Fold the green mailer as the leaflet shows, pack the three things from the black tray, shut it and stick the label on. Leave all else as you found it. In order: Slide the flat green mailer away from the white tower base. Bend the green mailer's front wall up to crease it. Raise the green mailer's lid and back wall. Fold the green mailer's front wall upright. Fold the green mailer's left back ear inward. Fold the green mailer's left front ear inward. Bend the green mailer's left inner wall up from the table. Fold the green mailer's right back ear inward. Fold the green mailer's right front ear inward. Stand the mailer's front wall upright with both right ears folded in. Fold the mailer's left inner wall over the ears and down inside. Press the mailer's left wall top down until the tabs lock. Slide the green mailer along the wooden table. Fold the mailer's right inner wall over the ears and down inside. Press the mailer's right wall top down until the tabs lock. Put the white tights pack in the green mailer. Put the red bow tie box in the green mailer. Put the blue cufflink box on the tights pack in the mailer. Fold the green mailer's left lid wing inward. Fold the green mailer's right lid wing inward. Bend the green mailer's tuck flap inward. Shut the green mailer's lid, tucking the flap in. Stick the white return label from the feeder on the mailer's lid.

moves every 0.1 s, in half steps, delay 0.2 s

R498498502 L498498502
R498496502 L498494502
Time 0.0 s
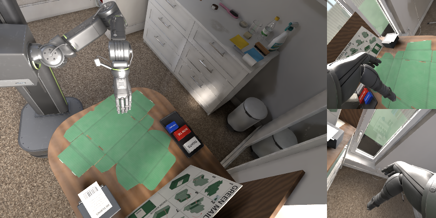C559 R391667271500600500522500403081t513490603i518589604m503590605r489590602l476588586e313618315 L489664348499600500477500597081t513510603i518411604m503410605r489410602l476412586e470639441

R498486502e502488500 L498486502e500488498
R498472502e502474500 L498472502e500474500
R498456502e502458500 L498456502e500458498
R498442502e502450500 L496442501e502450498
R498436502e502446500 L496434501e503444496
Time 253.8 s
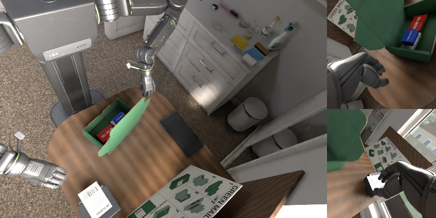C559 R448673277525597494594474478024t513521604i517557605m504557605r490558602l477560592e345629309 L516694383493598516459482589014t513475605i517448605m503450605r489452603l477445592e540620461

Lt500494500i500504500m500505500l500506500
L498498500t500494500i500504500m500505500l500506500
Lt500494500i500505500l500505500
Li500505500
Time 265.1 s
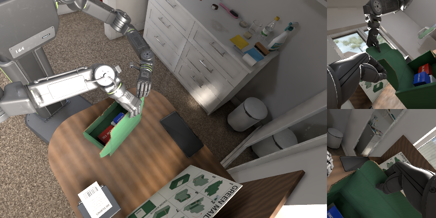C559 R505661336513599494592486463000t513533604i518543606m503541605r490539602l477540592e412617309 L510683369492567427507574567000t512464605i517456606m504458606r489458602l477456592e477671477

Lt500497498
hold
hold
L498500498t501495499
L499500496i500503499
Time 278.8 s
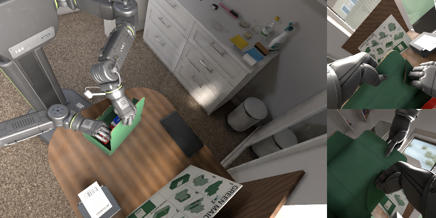C559 R483682318573567486566426487000t512536603i519542605m504542605r490543603l477544592e369654292 L497661323510599489432515572000t513467603i517457606m506459603r490462602l477460592e488618420

R473500479500444500500
R476500473500444502500
R475506467497446504500e464610553
R475510455497450506500e486600554
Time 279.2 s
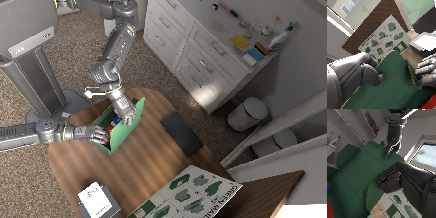C559 R479682317575566508565425506000t512536603i519542605m504542605r490543603l477544592e360658293 L497661323510599489432515572000t513467603i517457606m506459603r490462602l477460592e488618420

R472508450499452504500
R460500452500462500500
R447498454500476498500
R455496468500488498500
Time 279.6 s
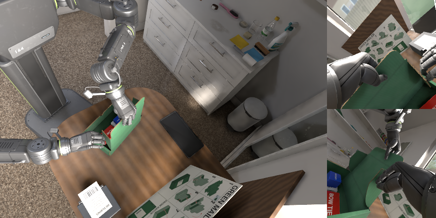C559 R475683311568568528563427526000t512536603i519543605m504542605r490543603l477544592e358670300 L497661323510599489432515572000t513467603i517457606m506459603r490462602l477460592e488618420

hold
hold
R498500500 Li498521489m498509495
hold
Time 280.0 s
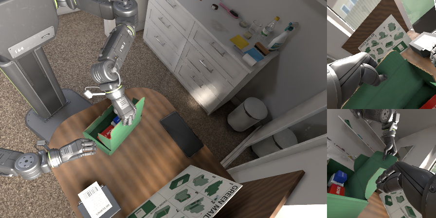C559 R468683306566567533560426530000t512536603i519543605m504542605r490543603l477544592e355671300 L497661323510599489432515572000t513467603i517457606m506459603r490462602l477460592e488618420

Ri499497499
R484504501500498502500t500501500i500501500m500502500r499503500l499502501 L500508502t500485494i499511496m500504498r500502499
R458512499497492506500t500486502i501512502m499511501r499511501l497512502 L500502502t501500500i499500500m501500500r500501500
R443524500494484509500t500471501i500528501m499526501r499526501l498526501 L500500502t500501500i499499500m501499500r500499500l500499500
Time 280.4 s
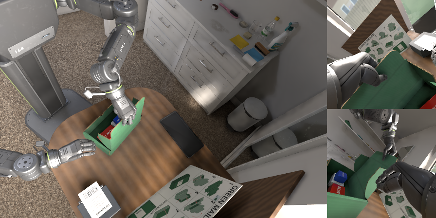C559 R468683306566568533560426530000t512536603i519543605m504543605r490543603l477544592e355670300 L497661323510599489432515572000t513467603i518457606m504459603r490462602l477460592e488618420

R448536505492476511500t500468500i500527500m500527500r500527500l501524500 Lt500501500i500497501m501498500r500498500l500498500
R461548511489470514500i498517499r501519499l502517498 L498498502495500505500t500501500i500497500m501497500r500496500l500497500
R475554518487466516500t501489499i499510499m501511499r501510499l502509498 L498492500485500514500t500501500i500494501m501497500l500496500
R480556521487466516500i499506499r500505499l501506498 L496486499478502522500t499506500i500490499m500493501r500491500l499490501
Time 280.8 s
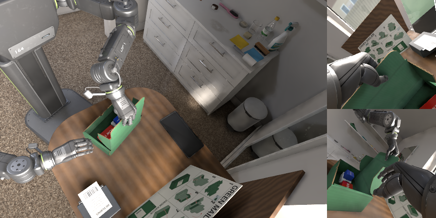C559 R460687306560571537561430538047t512509605i519569607m503568606r489569603l475570593e351669300 L497661323510599490432514572001t514470604i517455606m506457603r489461602l477459592e488618420

R482556523487466516500t501499500i500503499r500503499e538496494 L494482497471502527500t499507500m499493502r500489500l500488500
R484544520489470514500 L494480497468504531500t499504500i500493499m498494501
R490528512 L493482495468504531500t500500501i500498500m498497501r500494500
L495482495468504531500
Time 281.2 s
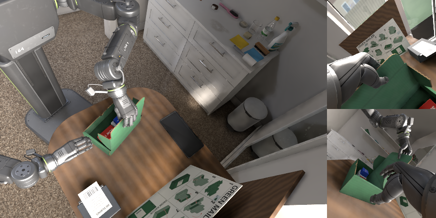C559 R456696309546579541558438553060t513502604i518575605m504575606r489575602l477577591e356669299 L496659321498598478431514571015t513476604i517448605m506450605r489451602l476448592e490621424

L495484495468502531500t500498500m499499500l500499500e510530526
L495482495468502531500m499499500e508528524
L495484495468502531500e508526526
L494486497473502526500e505526519
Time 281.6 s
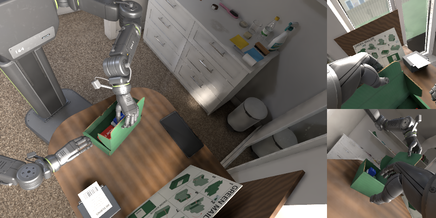C559 R455699310541581543556441558060t513502604i518575605m504575606r489576602l477577591e357669299 L495656320481591462430514570015t513475605i517447606m504448605r489447602l477445592e492626429

hold
L498494502
hold
Lt500496500i500507499m500504500r500505500l500505500
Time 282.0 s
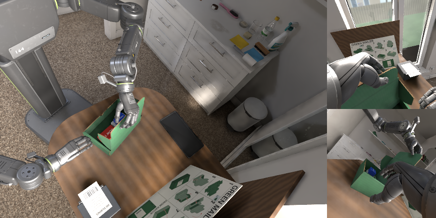C559 R456699310541581542556441558060t513502604i518575605m504575606r489576602l477577591e357669299 L494654318469582451428514568014t513474604i517447606m503447605r489447602l477445592e493629432

hold
Lt500496500i500506499m500505500r500505500l500505500
Lt500496500i500505500m500505500r500505500l501505500
Lt500496500m500505500r500505500l501505500
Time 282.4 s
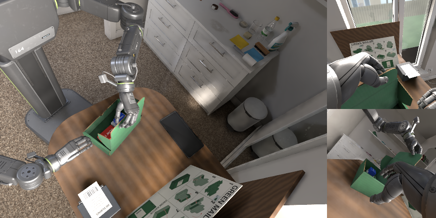C559 R455699310541581543556441558060t513502604i518575605m504575606r489576602l477577591e357669299 L494654318469581451428514568007t513471604i517453605m503450605r489451602l476449592e493629432

Lt500496500m500505500r500505500l500505500
Lt500495498i500504498m500501499r500506500l500506500
Lt502482492i499511495m500503498l500504500
Lt504471484i499517491m501505496
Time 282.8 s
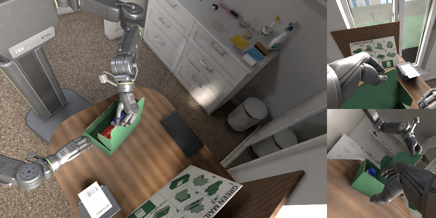C559 R456699310541581542556441558060t513502604i518575605m504575606r489576602l477577591e357669299 L494654318469581451428514568001t513469605i517455606m503456605r489457602l477455592e493629432

Lt504469482i499519490m501507496
Li499520490r502505497l500501500
R497498504 Lt503471484r502506497
hold
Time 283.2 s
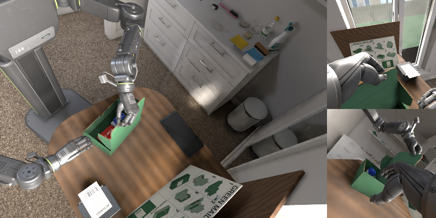C559 R456699310541581543556441558060t513502604i518575605m504575606r489576602l477577591e357669299 L494654318469581451428514568000t514465603i517455605m504457604r489459603l477458592e493629432

Lr500504498
hold
hold
R504510511
R516532527
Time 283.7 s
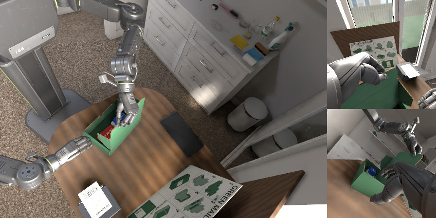C559 R455699310541581543556441558060t513502604i518575605m504575606r489576602l477577591e357669299 L494654318469581451428514568000t514465603i518455606m504457604r489460602l477459592e493629432

R519544532
R516544527
R507536516
R501528508
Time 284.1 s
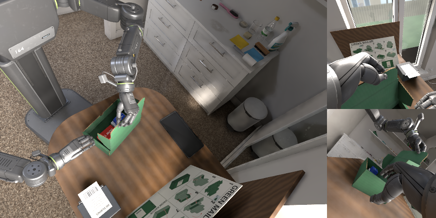C559 R458705313541581543556441558060t513502604i518575605m504575606r489576602l477577591e359672301 L494654318469581451428514568000t514465603i518455606m504457604r489460602l477459592e493629432

R497522504
R497518504498500502500i499499500m499498500
R501516504m500496500
Ri500496501m500494501
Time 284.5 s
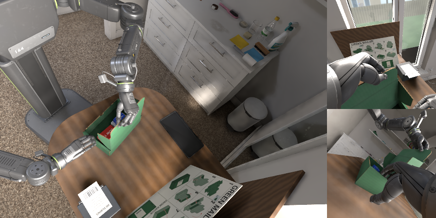C559 R458707313542580543556440557065t513502604i518579605m503580604r489576602l477577591e360673302 L493654318469581451428514568000t514466604i518455606m504457604r489460602l477459592e493629432

Ri500494501m500492501
Ri500493501m500491501
Ri500492501m500490502 L502498502498500500500
Ri500492501m500489502 L500498502490498490500
Ri500491501m500488502 L500500502481498478500
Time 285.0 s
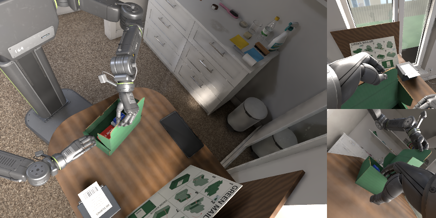C559 R458707313542580543555440557065t513502604i518580605m503581604r489576602l477577591e360674302 L493654318469581451428514568000t514466604i518455605m504457604r489460602l477459592e493629432

Ri500491501m500487501 L497500504473496471500t502472484i498521489r502505498
Ri500491501 L499502504469496466500
Ri500491500m500487500 L499502504467496466500
Ri500490500m500486500 L497504504468494464500
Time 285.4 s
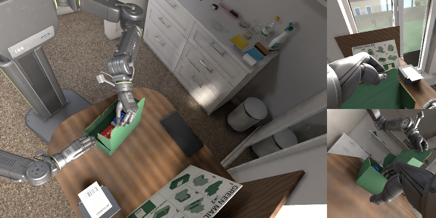C559 R458707314543580543555439557064t513502604i518578605m503579605r489576602l477577591e360674302 L494654318479579442430529565000t514465603i518455606m504457604r490461602l477459592e493634434

L497506504468494464500
Ri500490501m500485500 L495508505468494464500i499523488r500502498e484582511
L495510505468494464500e479582513
Rm500485500 L493514505470494464500
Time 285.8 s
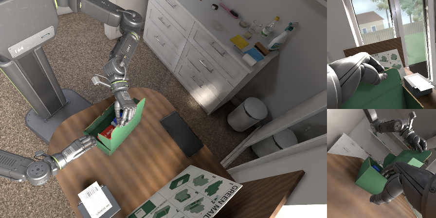C559 R458707314543580543555439557063t513502604i518577605m503578605r489576602l477577591e360674302 L494654318495570429436552556000t515464603i517454606m504458604r491463601l477459592e492646437

Rm500484500 L493516505470494462500t500474485i499524487r500501499
L493518503470494462500
R498516502m500484499 L493524503468496462500
Rm500483499 L496528501468496462500t498475486i498526486m500507496
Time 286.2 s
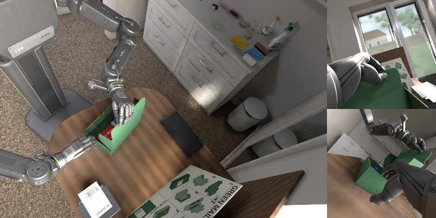C559 R458707314543580543555439557062t513502604i518576605m503578605r489576602l477577591e361674302 L493655319509557418447573544000t516464603i517452606m504457604r490462601l477459592e488659439

Ri500490500 L493532503470496462500e429608498
Rm501484499 L493534503470496460500e420606494
L493540505470496460500t497477487e412602493
L488548508474496463500t498482491i498520490m500506497e418586494
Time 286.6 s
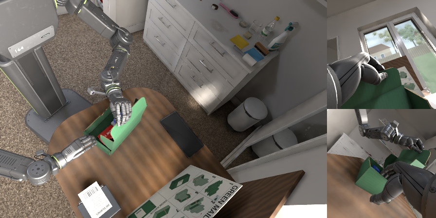C559 R458707314542580543555440557061t513502604i517576605m503577606r489576602l477577591e361674302 L492657320521538410463588529000t516463602i518452606m504457604r490461601l477459592e478675439

Rm501484498 L481548513484498477500t499494498i499507498m500502499r500501500e433566502
Ri500490501m501483498 L475544518495500491500t500501500i500499500m500500499r500501499
L476538518503500505500t501501500i500498500m500500499r501501499l500499500
L479534515506500509500t501501499i500497500m500500499r501500499l500499500
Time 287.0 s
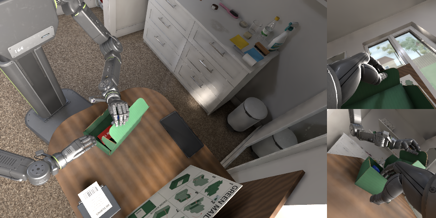C559 R458707314542580543555440557061t513502604i517576605m503577606r489576602l477577591e361674302 L490662321527522406479597516000t515464603i518452606m503455605r489458603l476458592e467687440

L484534511508500512500t500501499i500497500m500499500r501501498l501499499
L486532508508500512500t499504500i500493500m501495500r500498498l501495499
Rm501483497 L491534506508500512500t498510500i500492499m500490500r500491499l500486499
L491534505508500514500t497511501i500494499m500490500r500492499l500488499
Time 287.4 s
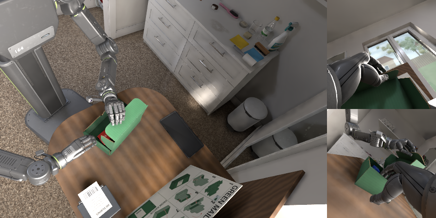C559 R458707314542580543555440557061t513502604i517576605m503577606r489576602l477577591e361674302 L486667324526525407476595519005t516469603i518449606m503453604r489453603l477454593e463690442

Ri501490500m501482497 L493532505508500514500t498507501i500498500m500494501r501492498l500490498
L493532503508500512500t499502501r501496498l501493498
hold
L495514503m499503500r501502499l499500500
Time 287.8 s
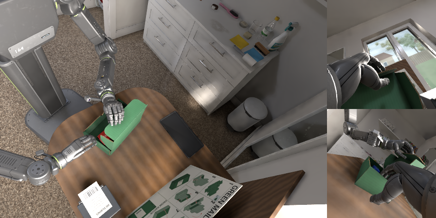C559 R459707314542580543555440557061t513502604i518576605m503576605r489576602l477577591e361674302 L485671325525531408471593523024t513479604i518443606m504441605r489439602l478439591e462691444

Ri500490501 L480500511503500505500r500502499l499504501
L461490524505500507500m499505499r500503500
Rm500483497 L445496533506500509500m500506498r500504500l499502501
L438508538506500509500m500506498r500505500l500502501
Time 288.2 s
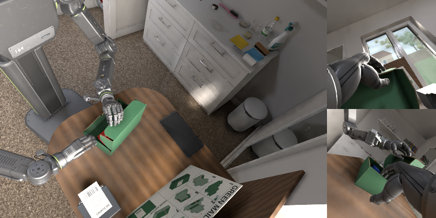C559 R459707314542580543555440557061t513502604i518576605m504576605r489576602l477577591e361674302 L483673326524533409469592525024t513478604i518443606m503440606r490437601l477439591e462691446

L436522540506500509500m500506498r500506500l500502501e489508541
L438532538506500509500r500506500l500502500
L443544535508500510500r499506500
Ri500490500 L446554531508500512500r499506500
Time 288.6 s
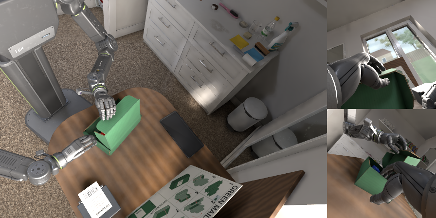C559 R459707314542580543555440557061t513502604i518576605m503576605r489576602l477577591e361674302 L474673333523536410465590527022t513478604i518443606m503444605r490440602l477441592e461692453

L450562530508500512500m500499501r500507499l500499500
L455558527506500509500m500497501r500508499
L478524512503502505500
L501484496498502498500r500506499e511492496
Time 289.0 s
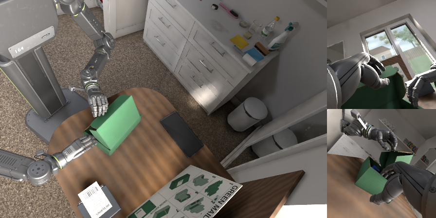C559 R459707314542580543555440557061t513502604i517575605m503576605r489576602l477577591e361674302 L465681338521541411460587530021t513478605i518443606m503446605r490442603l477441592e455695458

Ri500491501m501483497 L521452483497502493500
L532438477495500493500r500499500
L539436474r500496500
L544438471496500497500r500495500
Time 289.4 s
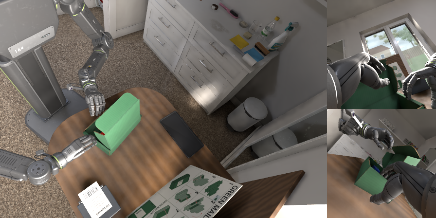C559 R459707314542580543555440558061t513502604i517575605m504576605r489576602l477577591e361674302 L465679338521540411461587530022t513478604i518443606m503444605r490448602l477441592e458693457

L548440468
Ri501491500 L546444468
L535458476
hold
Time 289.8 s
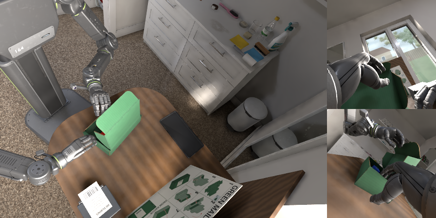C559 R459707314542580543555440558061t513502604i517576605m504576605r489576602l477577591e361674302 L472669333522538410463588529022t513478604i518443606m503444605r490443602l477441592e465689451

Lr500499501
Ri500491501m500483498
hold
hold
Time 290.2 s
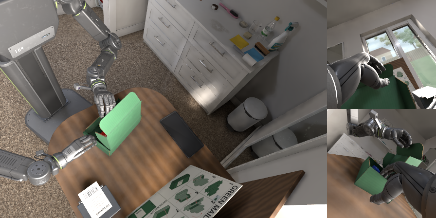C559 R459707314542580543555440557060t513502604i518575605m504576605r489576602l477577591e361674302 L476665331522538410463588529022t513478604i518443606m503444605r490443602l477441592e467687449

Ri500491501m500483498
hold
L499502496e507496497
Le507496497
Ri500491500
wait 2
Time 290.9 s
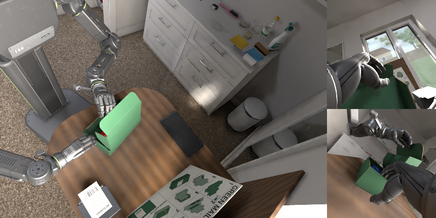C559 R458707314542580543555440557061t513502604i518576606m504576605r489576602l477577591e360674302 L476665331522538410463588528022t513478604i518443606m503444605r490443603l477441592e468687449

hold
L477490514502500500500t499505500i500496499m500495500r500496500l500496500
Rm500483498 L461478528506498503500t499510500i500490499m500490500r500491500l500490500
L461464528514494511500t500515500i500485500m500485500r500487500l500485500
L476456518525490519500t500512500r500489500l500490500
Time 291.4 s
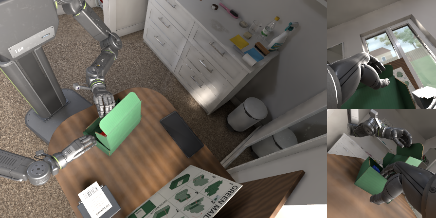C559 R458707314542580543555440558061t513502604i518575605m504576605r489576602l477577591e360674302 L473664332522539411463588529030t513482605i518440605m503439605r490439603l477437592e468686450

Ri500492501 L497456506534488524500r500493499l500496500
L509458497540488525500l500499500
L515460495542488526500e553430440
L518462491544488526500r500499500e548428435
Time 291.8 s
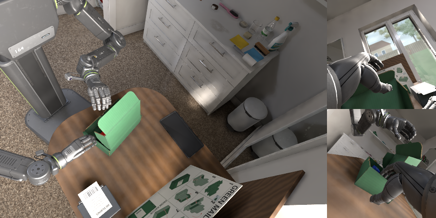C559 R458707314542580543555440558061t513502604i518576605m503576605r489576602l477577591e360674302 L472658335522555419451578539053t513493605i518428606m503428605r490428602l477426592e475680445

L520466489544488526500e540428432
L523470486544490526500e536422433
L524476482544492526500e554378449
L526480478544492524500e562338460
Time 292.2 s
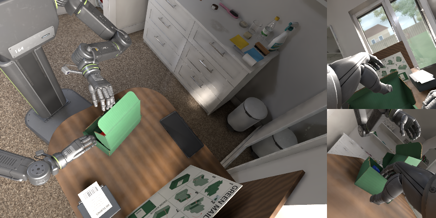C559 R458707314542580543555440558061t513502604i518576605m503576605r489576602l477577591e360674302 L475653333518575436438559552054t512494605i518428606m503428605r490427602l477426592e482668435

Ri500491500 L533486475546492524500e553328465
L539492474547492522500e533346465
L539496472546494524500e513374462
L540500468547496522500e498388453
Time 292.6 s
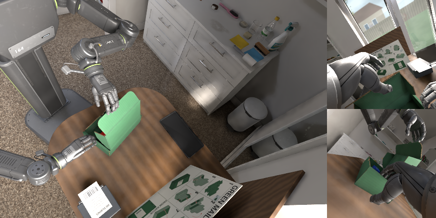C559 R458707314542580543555440558061t513502604i518575605m503576605r489576602l477577591e360674302 L479651330509590458430536561054t512494605i518428606m503428605r490427602l477426592e490644428

Re504498501 L540504467545498522500e489396449
L539506464545498522500e479400446
L541506465545498522500e469414436
L541506465545498522500e457424423
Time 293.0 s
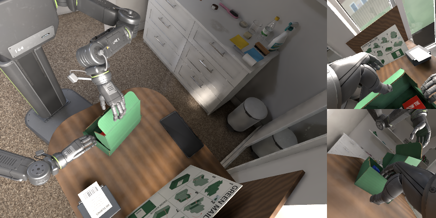C559 R458707314542580543555440558061t513502604i518575605m503576605r489576602l477577591e360674302 L485652326498598482426511566054t512494605i518428606m503428605r490427602l477426592e489627421

Ri500492501 L541506465545498522500e444434415
L538508466543496522500e431448407
L528504477530498515500e444464425
L515500486e465482455
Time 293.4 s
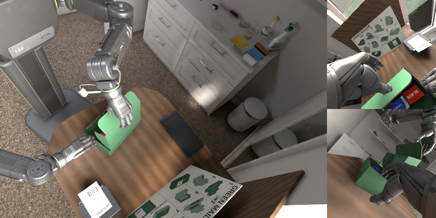C559 R458707314542580543555440558061t513502604i518576605m503576605r489576602l477577591e360674302 L491654321486599508425484564054t512494605i518428606m503428605r490427602l477426592e481615408

Le487494483
hold
Rm499482497
hold
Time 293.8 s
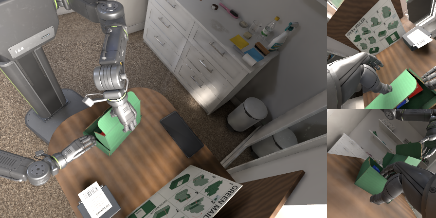C559 R458707314542580543555440558061t513502604i518576605m503576605r489576602l477577591e360674302 L493654319482597515426477563054t512494605i518428606m503428605r490427602l477426592e477613403

Ri500491500m500482497 L497512504504500503500
L493530507508502510500e495506491
L488542510512502514500e494506489
L484542511514502515500e490498486
L475534514507500505500e501486508
